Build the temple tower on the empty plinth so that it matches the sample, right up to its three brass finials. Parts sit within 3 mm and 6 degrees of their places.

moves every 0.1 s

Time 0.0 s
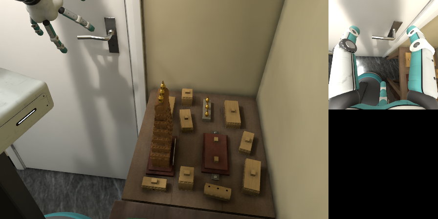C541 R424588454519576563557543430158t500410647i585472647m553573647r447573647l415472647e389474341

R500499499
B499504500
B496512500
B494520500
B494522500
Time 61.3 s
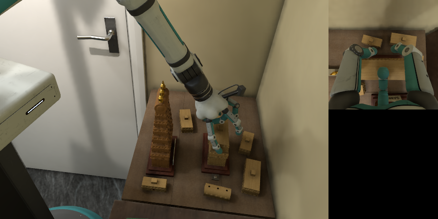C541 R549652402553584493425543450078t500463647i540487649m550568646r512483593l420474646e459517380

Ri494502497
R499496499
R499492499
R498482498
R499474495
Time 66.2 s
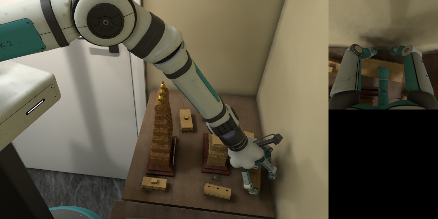C541 R573673376556583495428546448064t500463647i535489647m536551647r512483593l434477646e475542366

R497472504500500498500
R497461511500500497500
R496456519499500496500
R492452529499499494500
R486453537500498494500
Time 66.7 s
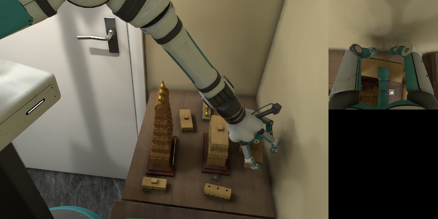C541 R571651387562578495432551446064t500463647i535489647m536551647r512483593l434477646e469527370

R478457541500495496500
R468463539500492499500
R456472530500492502500
R447480520500493504500
R443490507499496505500
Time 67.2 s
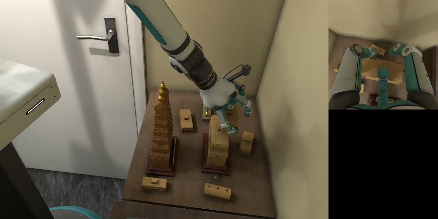C541 R551636403562578503439550439064t500463647i535489647m536551647r512483593l434477646e455508376

R446497498500498505500
R462504493
R479507492500500502500
R492507494
R499504497
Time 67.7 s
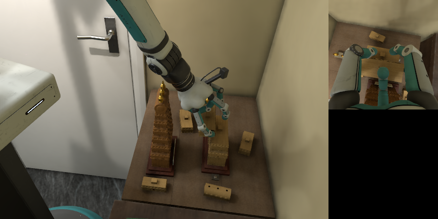C541 R537638401559581503438547438064t500463647i535489647m536551647r512483593l434477646e449502375

R500502498
hold
hold
hold
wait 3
R508500500499500499500
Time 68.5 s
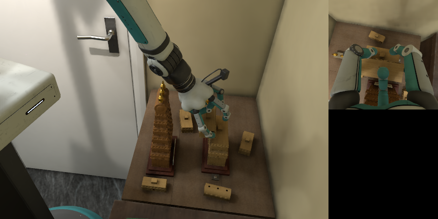C541 R538638401559581503437547438064t500463647i535489647m536551647r512483593l434477646e449502375

R517501500
R519502500499501498500
R516502500
R512501500
R508501500
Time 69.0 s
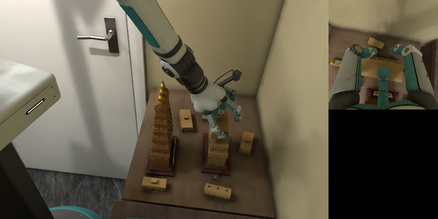C541 R547640401560580501438548438064t500463647i535489647m536551647r512483593l434477646e454507376

R504501500500500499500
R501501500
R499501499
R498501499
R498502499
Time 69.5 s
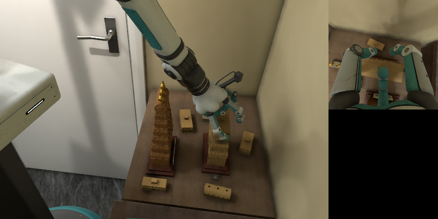C541 R548641401561579501438548438064t500463647i535489647m536551647r512483593l434477646e455509376

R498503499
R499505499
R498507499
hold
hold
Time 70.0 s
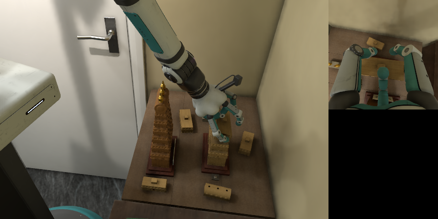C541 R548644401561579501438548438063t500463647i535489647m536550646r512483593l434475646e456510377

hold
Rt500488500i511496500m501500500
Rt500472502i517494503
Rt500472501i517494502
R499499499t500475499i517495501m497497501
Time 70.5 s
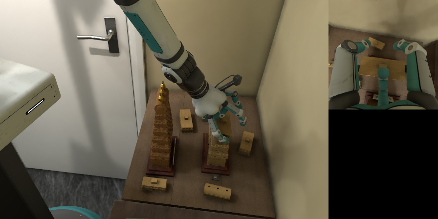C541 R548644401561580501438548438083t500437648i551483649m539552646r512483593l437477646e456510377

Rt500482498i517495499m494494501
Rt500487499i517495499m492492501
Rt500491500i517494498m489489500
Rt500493500i515495497m487488499
Rt500492499i513496497
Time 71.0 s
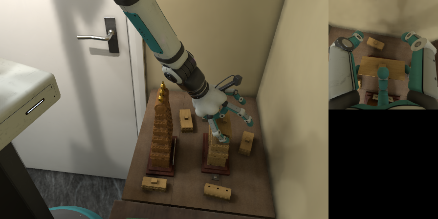C541 R548644401561580501438548438093t500419647i574476647m537551647r512483593l435476646e456510377

hold
hold
hold
R499495500
R499491500
R499489500
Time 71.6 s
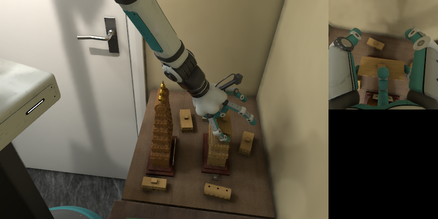C541 R548642401561579501438548438096t500414646i580474645m536550647r512483593l434476646e455510376

R496489499
R487491498
R478494498
R477496499
R481497499
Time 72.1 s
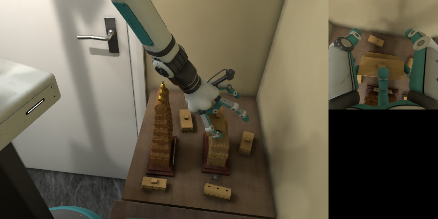C541 R541639401561579501438548438096t500414646i580474645m536550647r512483593l434476646e451505376

R488498498
hold
hold
hold
hold
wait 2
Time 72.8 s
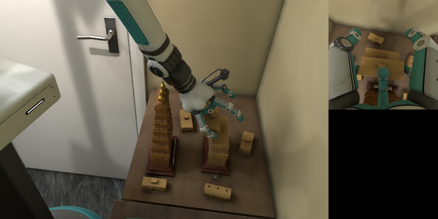C541 R539639401561579501438548438096t500414646i580474645m536550647r512483593l434476646e450503376

R504500500500501500500
R509502501500502500500
R511504501501502500500
R510503500501502500500
R506503499
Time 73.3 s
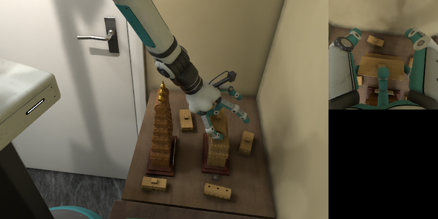C541 R544641401560580500436548440096t500414646i580474645m536550647r512483593l434476646e453507377

R502504500500501499500
R499503500
R497501500
R496501499
R497502499
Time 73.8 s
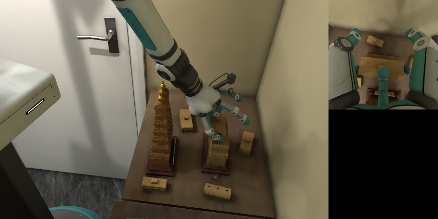C541 R544643401561579499436549440096t500414646i580474645m536550647r512483593l434476646e454508377

hold
hold
hold
hold
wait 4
R500497499500501501500
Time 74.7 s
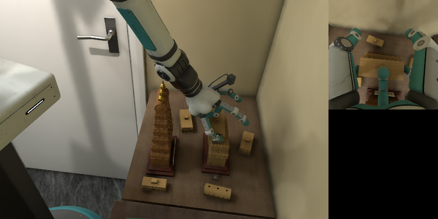C541 R544643401561579499436548440096t500414646i580474645m536550647r512483593l434476646e454508378

R503495499500501502500
R506495499501501502500
R507497499501502502500
R506499499
R503500499
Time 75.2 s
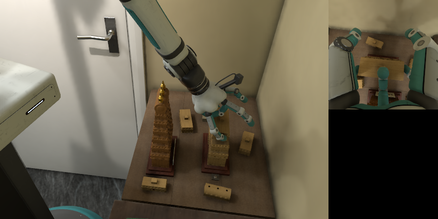C541 R547642401558581498433547442096t500414646i580474645m536550647r512483593l434476646e455509377

R500501499
R498501500
R498502500
R498503500
R499506499
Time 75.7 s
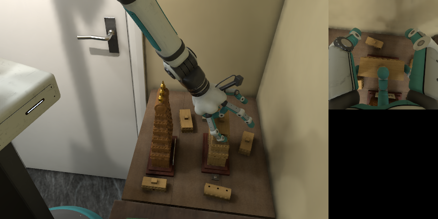C541 R547644401558581498433547442096t500414646i580474645m537549647r512483593l434476646e456510377

R499507500
R499504500
R499500500500500500500
hold
hold
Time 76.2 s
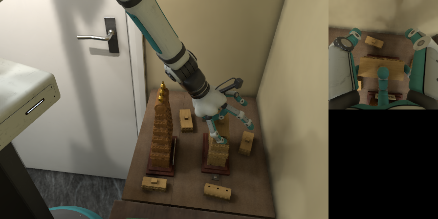C541 R548646401558581498433546442096t500414646i580474645m537549647r512483593l434476646e457512378

Rt500500502i498500503m507509500l493498500
Rm510514498l492497500
Rt500499501i499500502m510515497l491497499
Rt500495499i503499500m508512498l493498500
Rt500493498i505499499m503505500l498501500
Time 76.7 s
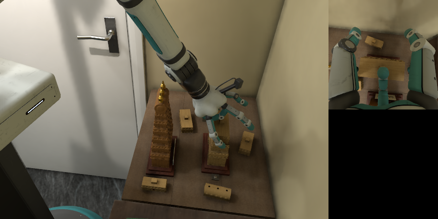C541 R548646401558582498433546442110t500411647i581474647m547564645r512483593l425473646e457512378

Ri505498499m500501501l500502501
Ri504499499m498498501
Rt500499500m498498501
hold
Rl501501500
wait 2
R498495499
R498491499
